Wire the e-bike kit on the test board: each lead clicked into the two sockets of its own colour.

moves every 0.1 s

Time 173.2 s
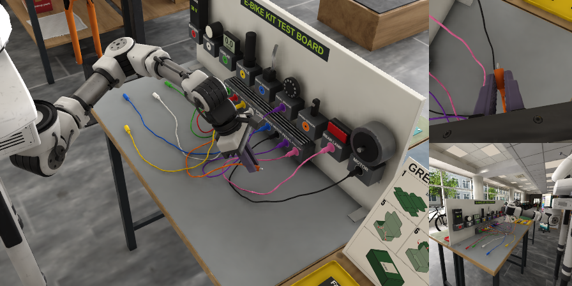C542 R525713467548587486474499404013e436678541

R524488527501481500500
R525491528500480500500
R526494529500480500500e507489492
R525497529500480500500e508489491
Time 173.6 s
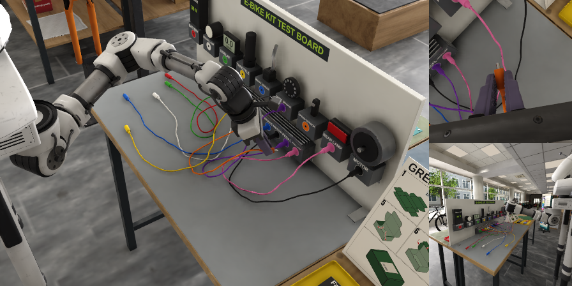C542 R535709478549587500501500400013e439673538

R526500530501480500500
R526503531501480500500
R525506531500481500500
R523509532500481499500e512500491
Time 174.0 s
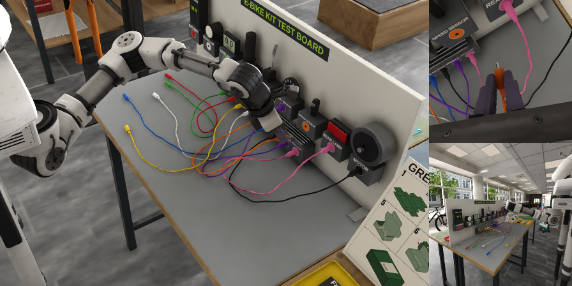C542 R545709490547587514528500404013e443671534

R519515532501481499500e510501493
R515518530501482500500e509503494
R509518524500487500500
R505513516500492500500
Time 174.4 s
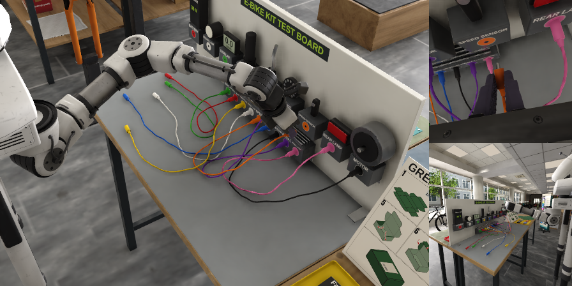C542 R552716502543587525550500413013e447672532

R501507508500496500500
R500502502
hold
hold
R503500501
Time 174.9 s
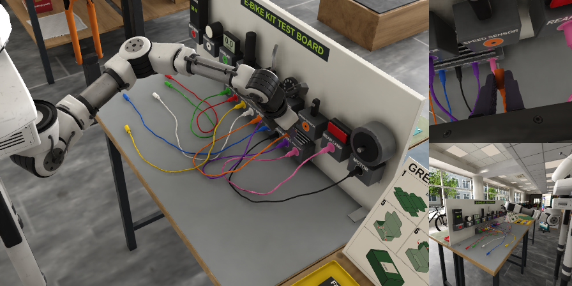C542 R552717504542587526553500415013e447673532

R506499503501499499500
R510500506
R512499508501499499500
R512500508
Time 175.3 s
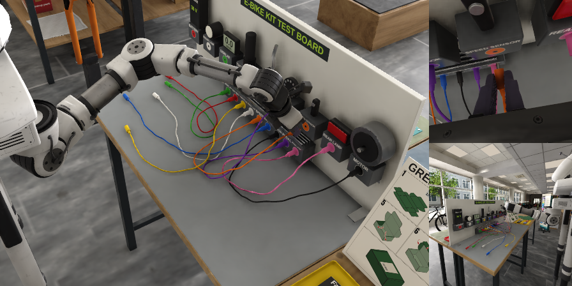C542 R555717506543586528554500416013e449674530

R510500506500500499500
R509500505
R508500505500500499500
R508500505501500499500
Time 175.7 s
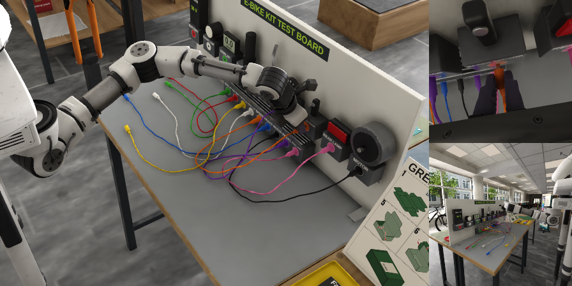C542 R559717508543586528554500416013e451675529

R509501506501500498500
R509501506501500498500
R508501505501500498500
R508501505e501498498
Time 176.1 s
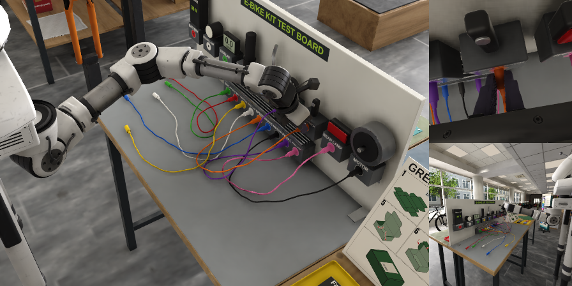C542 R560717509543586528554500416013e452676528

hold
R505501503
R503501502501500498500
R501501500500500499500
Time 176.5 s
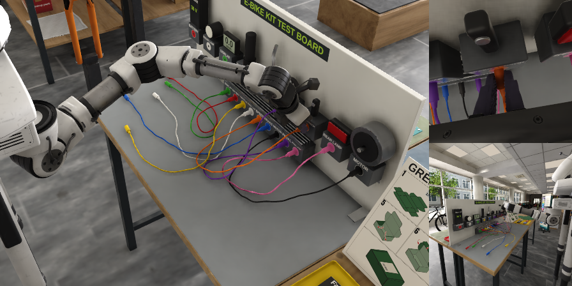C542 R560717509543586528554500416012e452675528

R499501499
R499501499500500500500
hold
hold
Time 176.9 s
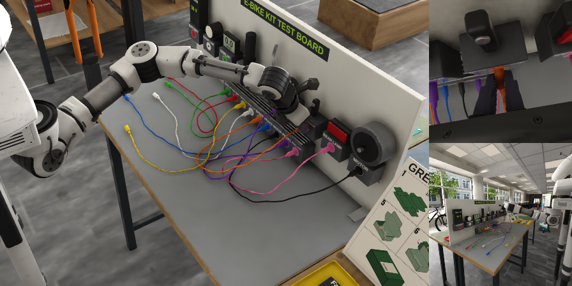C542 R560717509544585528554500416012e452675529

R499501499499500501512
hold
hold
R499501499
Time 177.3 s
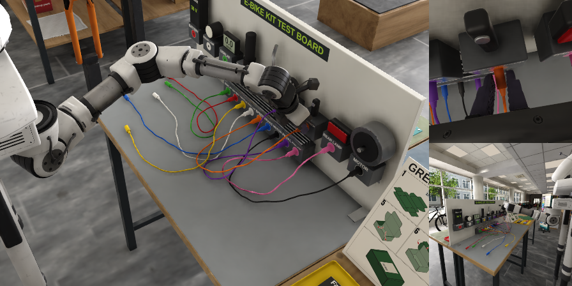C542 R560717509543586528554500416024e452675528

hold
hold
R500499500
R498496499500498500500
R496492499500495500500
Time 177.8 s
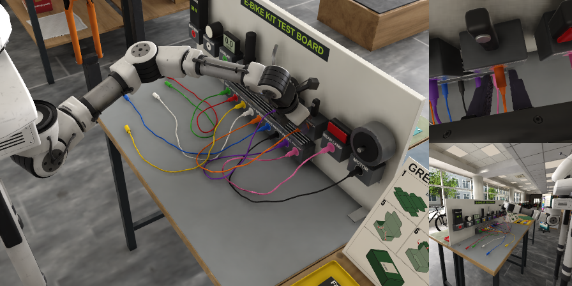C542 R560716509543586528556500417024e452675528

R491485498500489500500
R485480500500485500500
R477481510500482500500e491482501
R470487524500482500500e483484509
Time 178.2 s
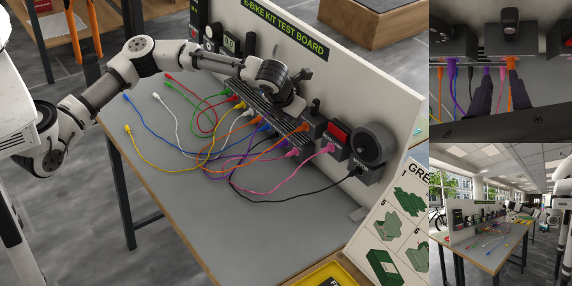C542 R553709511536586537572500430024e451670527

R464493537500482501500e475489516
R462497543500483501500e471492519
R461498545500484500500
R461498544500484500500
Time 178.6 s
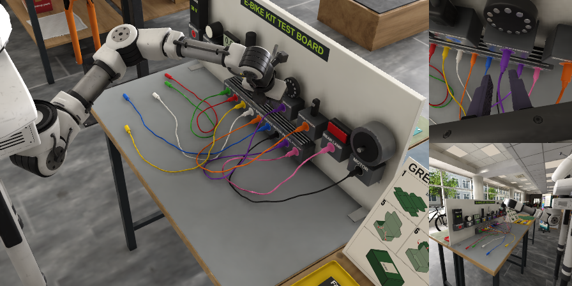C542 R537708528527586544586500449024e439666535

R461499545500484501500e469497517
R462500545500484501500e470497515
R461500545500484500500e469496514
R461501544500484500500e469498513
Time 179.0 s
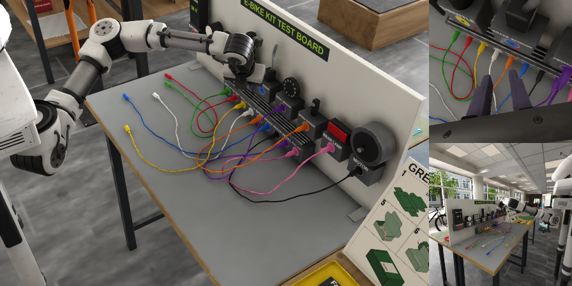C542 R522708546516586549595500469024e427665541

R461503545500484501500e471499511
R461504544500484501500e472501510
R461505544500484500500e472501509
R461506543500484500500e473501508
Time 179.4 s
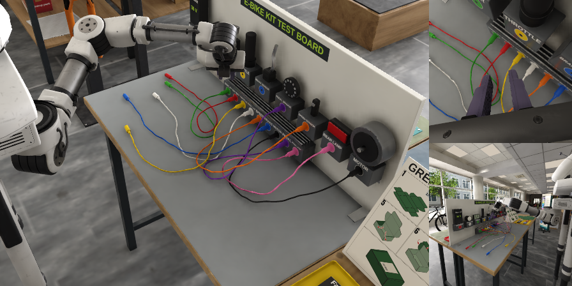C542 R506709564505586551600500491024e415665546

R461508544500484500500e475504508
R462508543500484500500e477505507
R462510543500484500500e478505506
R462510542500484500500e480505505
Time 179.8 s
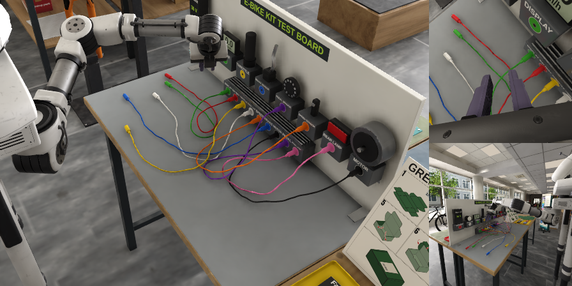C542 R491713582493586550599500513024e405667549

R461512543500484500500e482507505
R462512542499484500500e483507504
R462513542500484500500e486508504
R463513541500484501500e490510504
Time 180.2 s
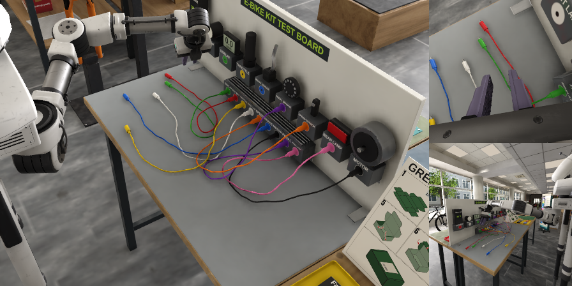C542 R476718599483586547594500535024e398670551

R464516540500484501500e492512504
R467519537500485500500e493513504
R473526529500488500500e495514504
R479532521500490500500e497516504
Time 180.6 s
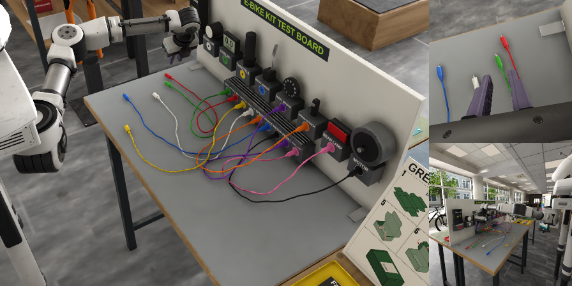C542 R463727613474587542585500553024e395675552

R486535515501492500500
R489535512501492500500
R491535510500493500500
R491534509500494500500
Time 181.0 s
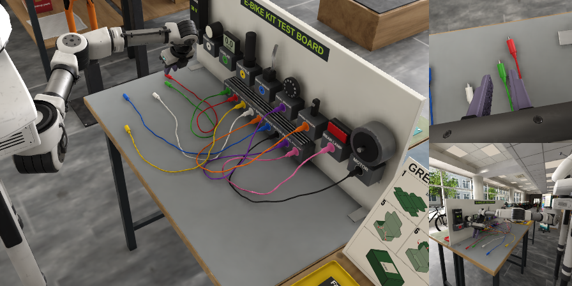C542 R459739617469587540579500561024e396683554

R493527507500495500500e503513502
R495519505e502507501
R498509502500498500500
hold
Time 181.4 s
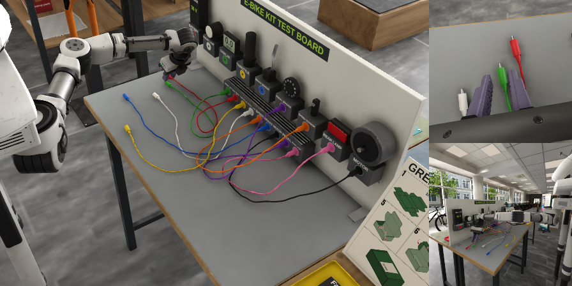C542 R457748620467587538576500565024e397687555

hold
R499505501
R498510502501500501500
R498516503
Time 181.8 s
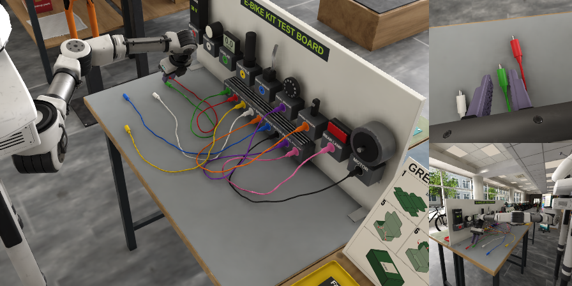C542 R456750620467586539576500565024e397688555

R499518502
R499517502
R499512501
R500507500
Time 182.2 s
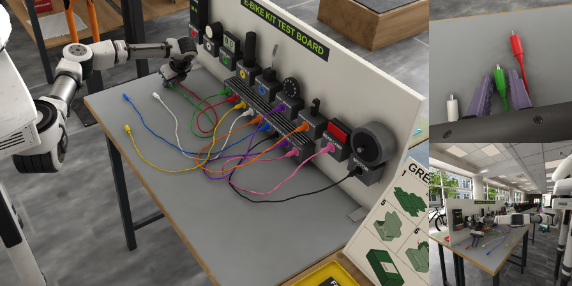C542 R456756621466586539576500565024e397692555

hold
R500502500
R500502500500501500475
hold
hold
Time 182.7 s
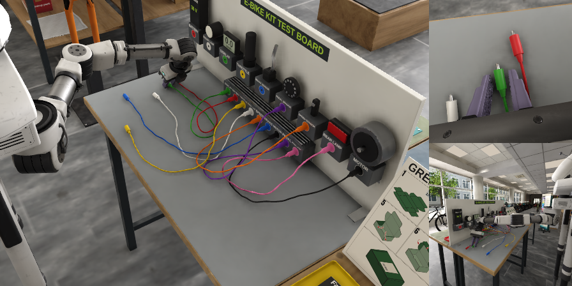C542 R456756621467586539576500565024e397692555

hold
hold
hold
R499501500
R499496499500501500500
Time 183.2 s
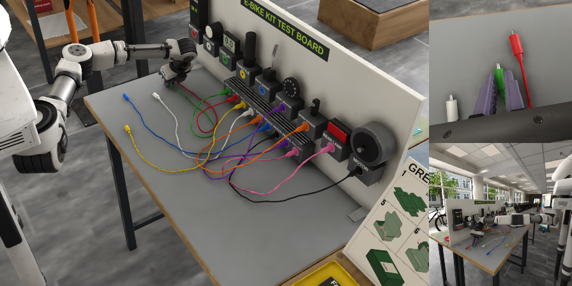C542 R456756621467586539576500565013e397692555

R499488497500503500500
R499473494500506500500e489482499
R498462492500508500500e484473497
R498455491500510500500e482471496
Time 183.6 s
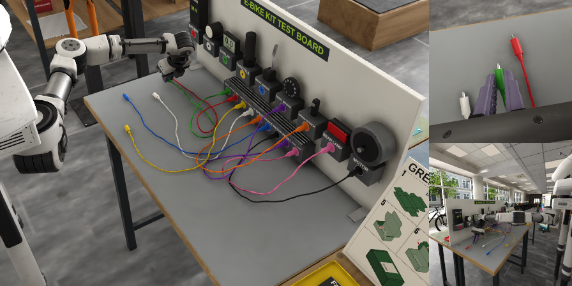C542 R456747619470586542581500559013e392686555

R498455490500511500500e482472495
R502457490500514500500
R505461491500517500500
R510469493499519500500
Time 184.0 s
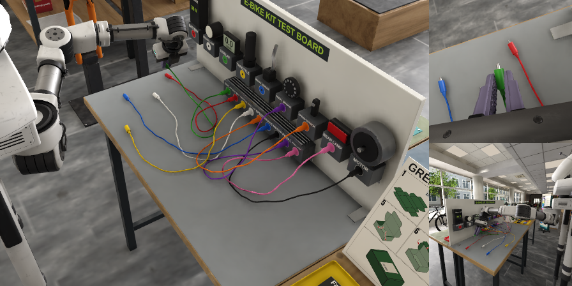C542 R456730615478585547591500542013e385676552

R512477494499519500500
R514481494500519500500
R514481494500520500500e491490496
R513481494500520500500
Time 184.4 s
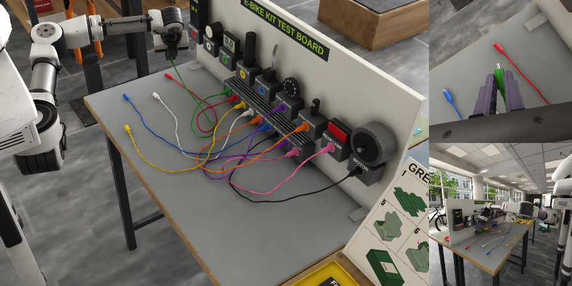C542 R461721612492586551599500516013e381672551

R513481494500520500500
R515482493500519500500
R514483493500519500500
R515485492499520499500e494497498
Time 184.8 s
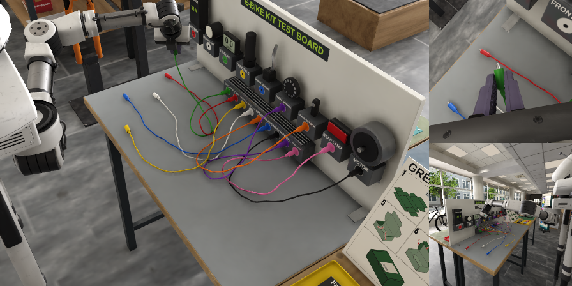C542 R466715610503586551600501492013e378670550

R515486492499520499500
R516488491500520500500
R517491490500520500500
R518494489500519500500
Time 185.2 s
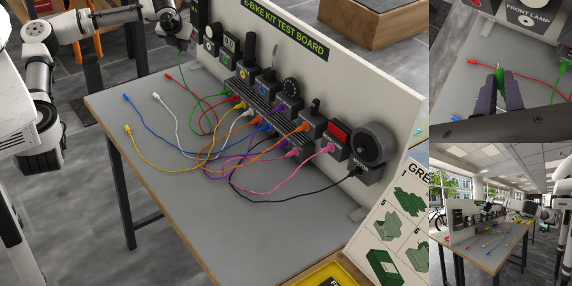C542 R473709605519586547592500461013e376671550

R519496489500519500500
R520499488500520500500e502505502
R521503487499520500500
R524506486500520500500
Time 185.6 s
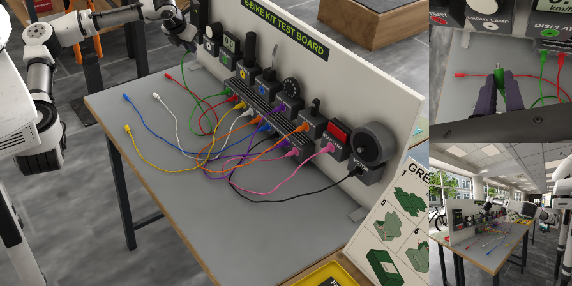C542 R481708600531586540578500438013e377673551

R526511485500519500500
R529516485500519500500
R529519486499517500500e515515505
R525517488499513500500e515512504
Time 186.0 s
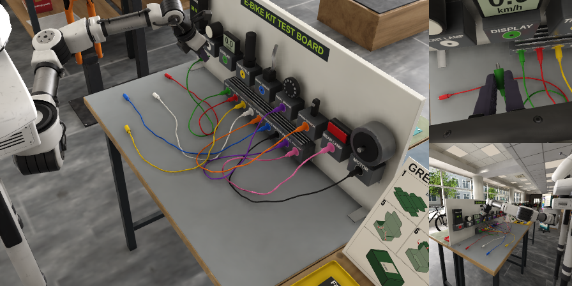C542 R492714594540587530559500419013e383679553

R517512493500508499500e509506502
R508506496e503504501
hold
hold
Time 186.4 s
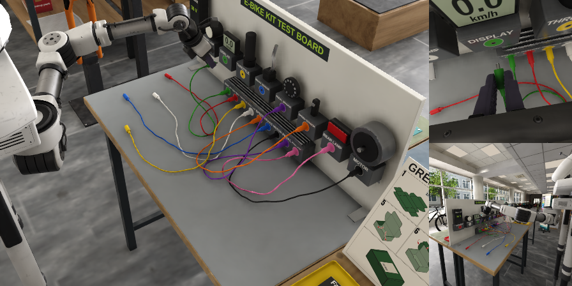C542 R497717592543586527553500415013e385681554

hold
R503500502
R506500504500501500500
R510500506501501499500
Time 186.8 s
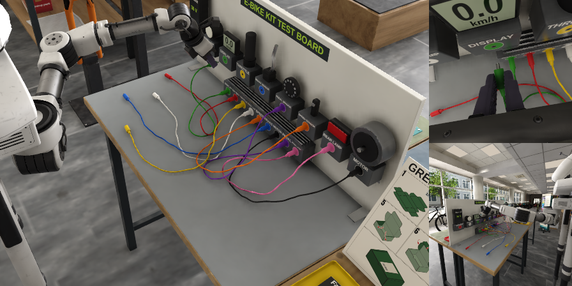C542 R498717593543586526553500415013e386682554

R512499508
R512499508
R510500506
R508501505
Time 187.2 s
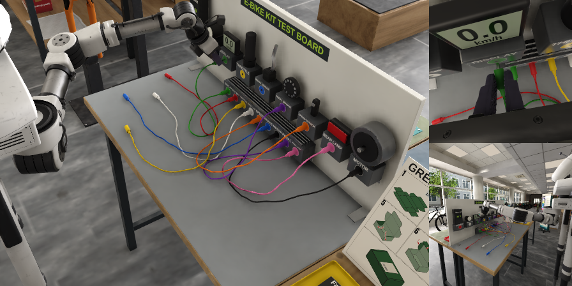C542 R503717596544586527553500415013e391682554

R508500504
R508500505501500499500
R509500506502500498500
R510501506502500497500
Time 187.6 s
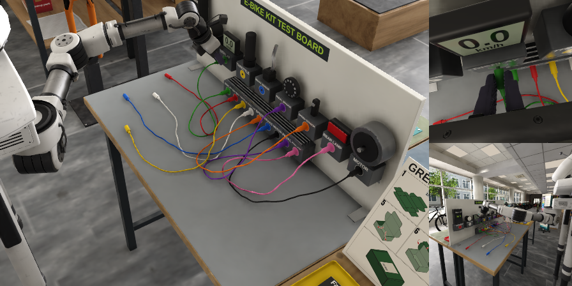C542 R504717597543586527553500415013e394683554

R511501507
R510501506502500497500
hold
R505501503501500498500
R503501502e498497500
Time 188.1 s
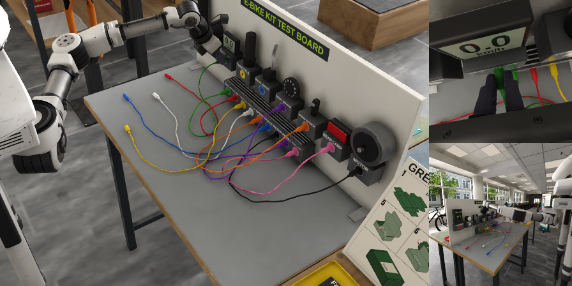C542 R505717597544586527553500415013e395683554

R501500500501500499500
R500500499500500500500
R499500499
hold
